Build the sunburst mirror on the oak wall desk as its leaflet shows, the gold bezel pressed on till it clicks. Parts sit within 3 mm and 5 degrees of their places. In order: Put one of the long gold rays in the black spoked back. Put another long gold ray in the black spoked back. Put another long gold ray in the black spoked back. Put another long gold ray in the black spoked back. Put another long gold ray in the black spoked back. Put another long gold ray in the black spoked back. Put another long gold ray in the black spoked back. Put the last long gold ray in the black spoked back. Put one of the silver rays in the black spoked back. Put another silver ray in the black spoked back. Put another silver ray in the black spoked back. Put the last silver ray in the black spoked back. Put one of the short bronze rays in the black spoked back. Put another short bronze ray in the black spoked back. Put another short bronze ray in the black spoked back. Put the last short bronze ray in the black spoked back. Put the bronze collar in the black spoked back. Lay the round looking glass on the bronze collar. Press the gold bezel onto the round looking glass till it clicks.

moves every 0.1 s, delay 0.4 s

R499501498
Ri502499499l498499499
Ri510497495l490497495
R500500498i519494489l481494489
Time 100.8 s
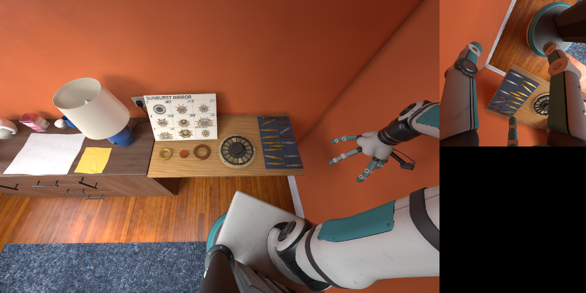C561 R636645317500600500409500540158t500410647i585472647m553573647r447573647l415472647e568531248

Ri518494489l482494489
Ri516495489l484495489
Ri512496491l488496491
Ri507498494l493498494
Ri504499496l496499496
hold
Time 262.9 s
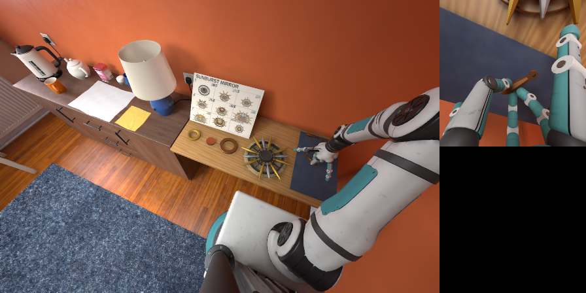C560 R628693339501600500585500552015t500485646i607465634m509513646r491513646l398467637e593550289

R436499496501534501500
R438500495500533501500
R440500495500531501500
R442499496500530501500
R448500496500527501500
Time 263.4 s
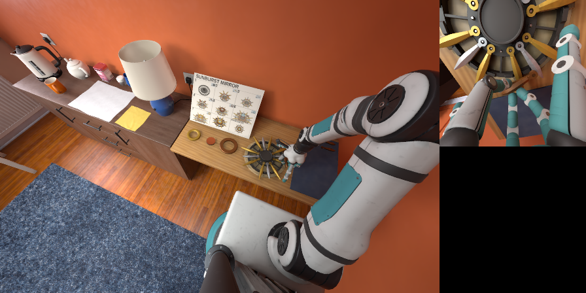C560 R591693337501600500599499488015t500485646i607465634m509513646r491513646l398467637e575543288

R460503497500521501500t500503498m499497499r500498499
R473505498500515501500
R486505499500508501500
R494503499501503501500
hold
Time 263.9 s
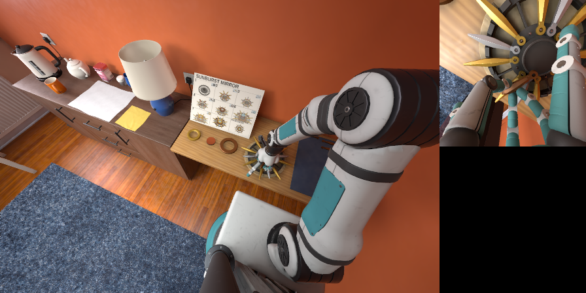C560 R560693334501600500578499437015t500485646i607465634m509513646r491513646l398467637e560540287

hold
hold
hold
hold
R501500500
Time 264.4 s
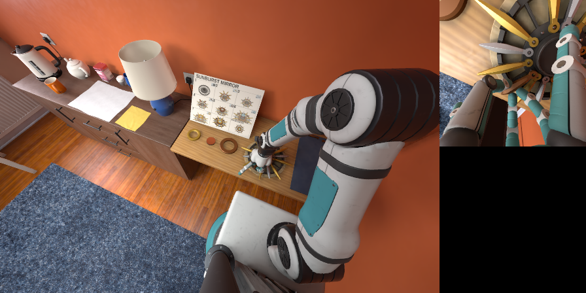C560 R554696334500600500571500429015t500485646i607465634m509512646r490513646l398467637e556541289

R501500499500501500500
R501499499
hold
hold
R501501499500499500500
R501503499499498500500
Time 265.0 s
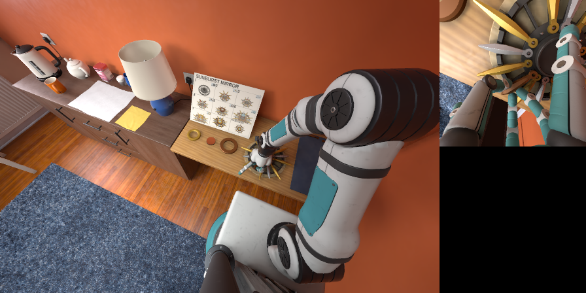C560 R554696334500600500570500429015t500485646i607465634m509512646r490513646l398467637e556542289

R501505498499498501500
R500506498
R500504499501499500500
R500502499
R501501498500500500500
hold
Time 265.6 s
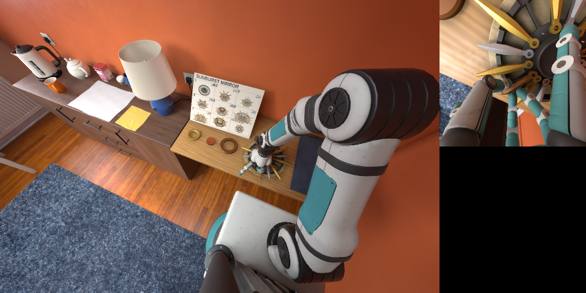C560 R554697334499600499571500430015t500485646i607465634m509512646r490513646l398467637e556543291

hold
hold
Rt500502499m500498499r500499500
Rt500500501m500500501r501500500
Rt500499500m500501500r500501500
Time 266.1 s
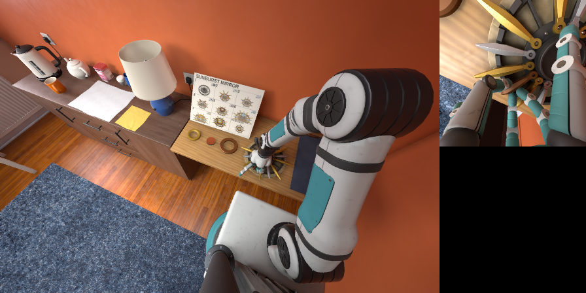C560 R554699334499600499572500431015t500484646i607465634m509512646r490513646l398467637e556543292

Rm501501500r499501500
Rt500498499m501501499
Rt500498500r498501500
Rt500496500m502502500r497503500
R500499499t500498500
hold
Rr500501500
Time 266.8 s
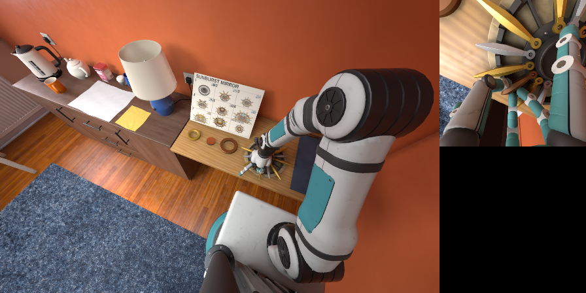C560 R554699334499600499572500431017t500483646i607465634m509514647r490513646l398467637e556543292

Ri502499498m501501500l496499497
hold
Rt500499501i503499497l495498496
R501497499i504499496r500500501l494498495
R501493499i504499497
R501489499l496499496
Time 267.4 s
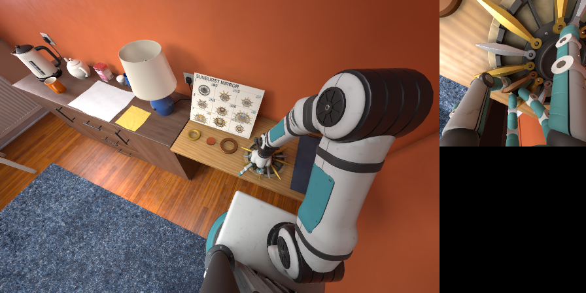C560 R554699334499600499572500431023t500481646i607465634m511516647r488516646l397466637e556543292

R501485499500499500500l497499498
R506487500500497500500i503499497
R513493502500494500500i503499497l498500499
R524498505500489500500
R535500508500483500500
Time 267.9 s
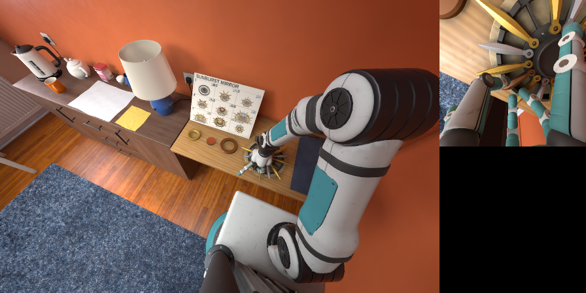C560 R554695334499600499572500431025t500480647i610464632m512516647r488517647l390464631e556542290

R546500511500478500500
R556499514501474500500
R563499515501470500500
R565499515500468499500
R566499516500468499500
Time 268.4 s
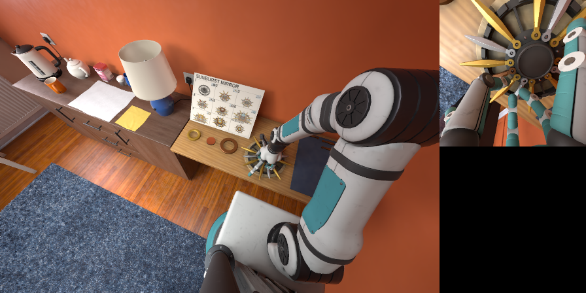C560 R567693338499600499586500448025t500480647i613463629m512516647r488516647l387464629e562541288

R566499516501468499500
R567499516501468499500
R567499516501467499500
R566499516500467499500
R566499516500468499500
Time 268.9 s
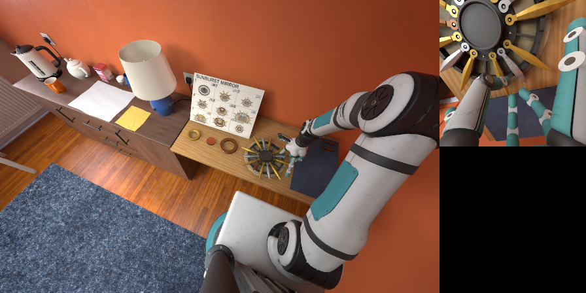C560 R602693347499600499600501504025t500480647i613463629m512516647r488516647l387464629e578546292

R565499516501468499500
R564499516501469499500
R559499515500471499500
R552500513500474499500
R541503510501480499500
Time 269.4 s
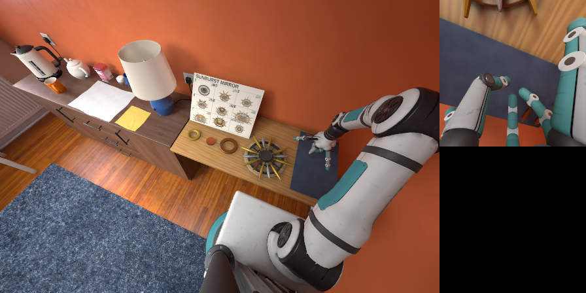C560 R639693356499600499579501561025t500480647i613463629m512516647r488516647l387464629e595558296

R529509506501486499500
R518511504501491499500
R509510502500495499500
R503506500
hold
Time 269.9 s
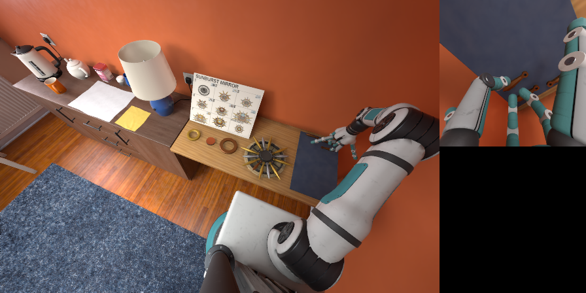C560 R667694363499600500542500591025t500480647i613463629m512516647r488516647l387464629e609574300

R500499499501500500500
hold
hold
R499502500
R499506500
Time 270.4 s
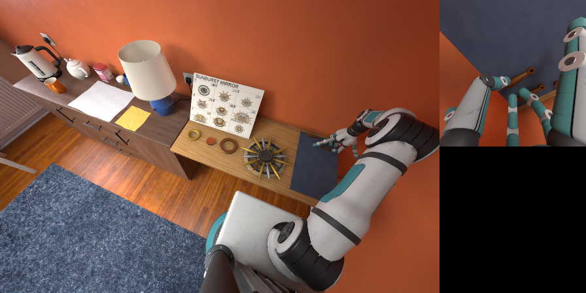C560 R671698364500600500536500593025t500480647i613463629m512516647r488516647l387464629e612580301

R499509500
R499510500
R499508499
R500505499
hold
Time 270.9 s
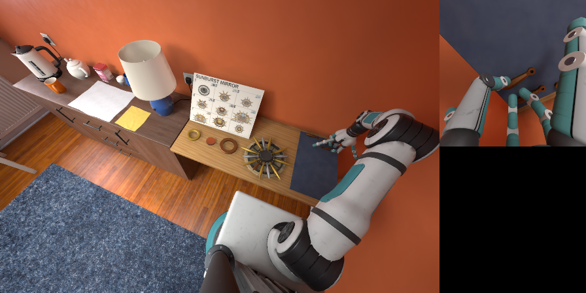C560 R671700364500600500535500594025t500480647i613463629m512516647r488516647l387464629e613581302

hold
Rt500502500m499499500r501498500
Rt500505500m497496500r503496500
hold
Rt500505500m497496500r503496500
Rt500503498i498501502m498498498r503496498l501500501
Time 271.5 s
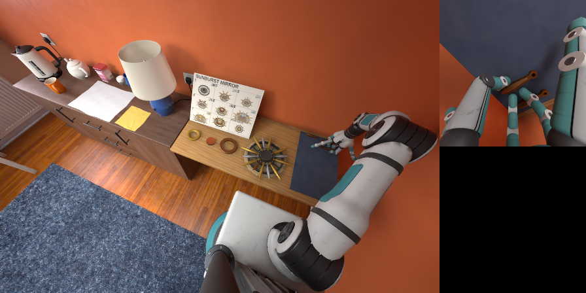C560 R671704364500600500535500593024t500480647i613463629m512516647r488516647l387464629e613584302

Rt500503498i495502505m499498498l503501503
Rt500504498i494502505m498497498r503495497l504501504
R499500499i495502505l504501504
Rr502497499l504501503
Ri496501503m499497499
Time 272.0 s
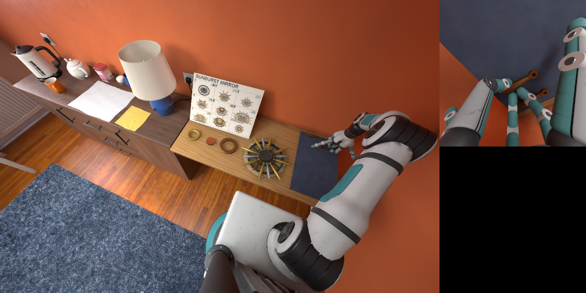C560 R671703365500600500535499593016t500485647i613463629m509513647r490514648l387464629e613584302

Ri498500501
R499499499
R499492499t500504498i498501501
R499483499
R499474499
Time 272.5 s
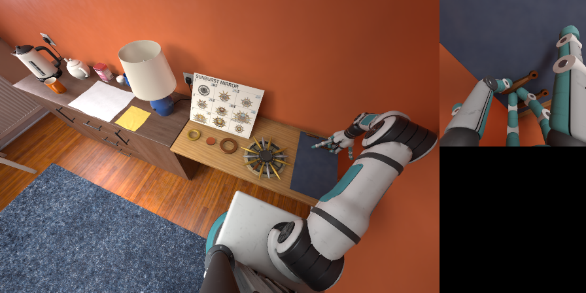C560 R671704365500600500535500594015t500485647i605466636m509513646r491513647l396466637e613584302

R497473498500501500500
R490482496500502500500
R480494492499503500500
R464499487499505500500
R450499483500507500500
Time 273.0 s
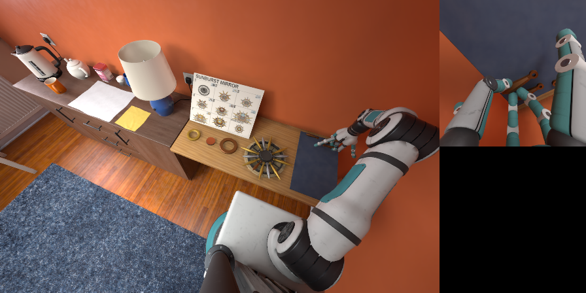C560 R670696364500600500536500593015t500485647i603467637m509512646r491513647l398467638e612579301

R440498479500508500500
R436499476500509501500
R435499476500509501500
R434499476500510500500
R434499476500510501500
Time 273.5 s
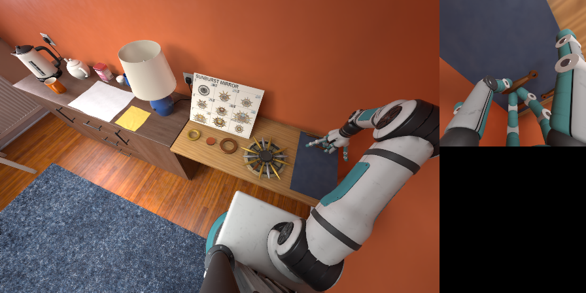C560 R652693358500600500545500590015t500485647i603467637m509512646r491513647l398467638e604566298

R435499476500509501500
R436499477499509501500
R439500478499509501500
R450502481500507501500i499500501m500497499r501496498
R463505485500505501500
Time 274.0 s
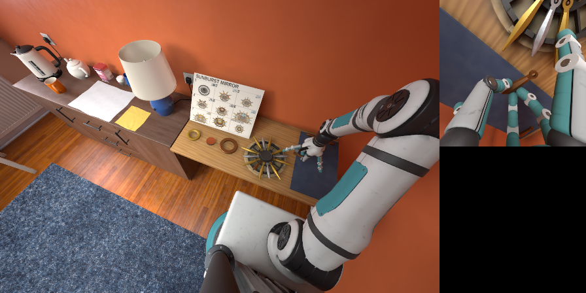C560 R616693345500600500560500580015t500485647i603467637m509512646r491513647l398467638e587550292

R478505491500503501500
R490504496
R497502498500501501500
hold
hold
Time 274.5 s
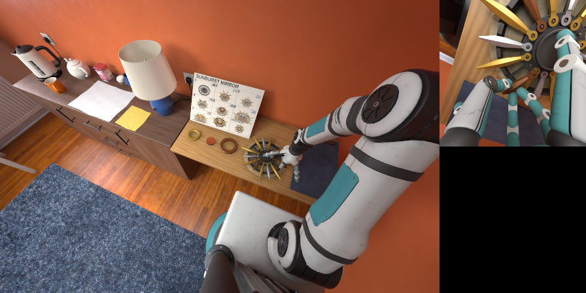C560 R588695335501600500570500571015t500485647i602467638m509512646r491513647l398467638e573543289

hold
R501501498
R501503498
R501504498500499499500
R501504498
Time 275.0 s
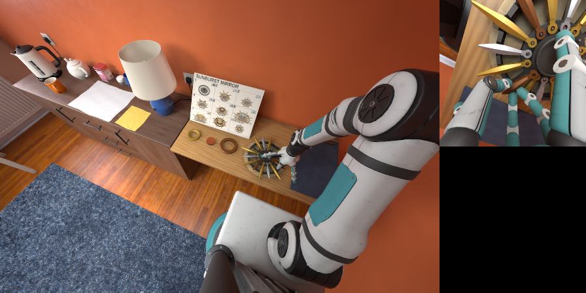C560 R587696335500600500571500570015t500485647i602467638m509512646r491513647l398467638e572543289

R501504498
R501503499
Rr500497499
hold
hold
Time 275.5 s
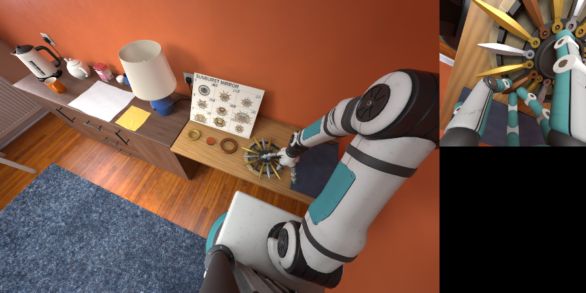C560 R587698334501600500571500571015t500485647i602467638m509512646r491513647l398467638e573544290

Rt500502499m500498499r500499499l498499498
Rt500499500m500499500r501500500l499500500
Rm500501500r500501500
Rm501501500
Rt500499500m501501500r499501500
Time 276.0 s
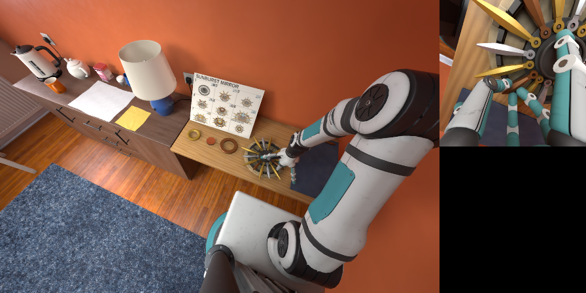C560 R587698335500600500571500571015t500485647i602467638m509512646r491513647l398467638e573545291

Rm501502500r499501500l501500501
Rt500496500m502503500r497503500
hold
Rl499500500
hold
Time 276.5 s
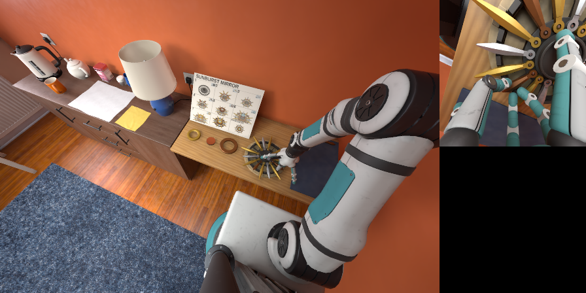C560 R587698335500600500571500571017t500483647i602467638m510513646r491514647l397467638e573545291

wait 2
R500496499
R500491499
R501487499i503499498l497499498
R504487500i507498495l494498495
R512491504500499500500i508498493l495498496
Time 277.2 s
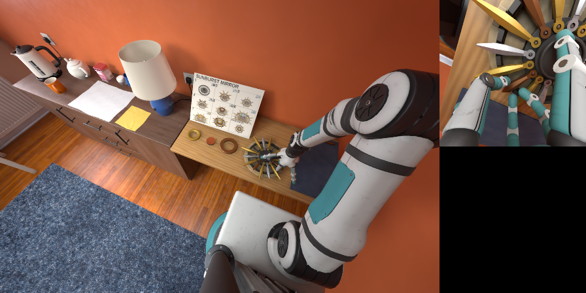C560 R587698335500600500571500571025t500479647i602467638m512516646r488517647l398467639e573545291

R522496508500497500500i507498494l494498495
R534499514501496500500l494498494
R545499519501495500500l495498495
R554499523502493499500i504499496
R558499525502492499500l498499498
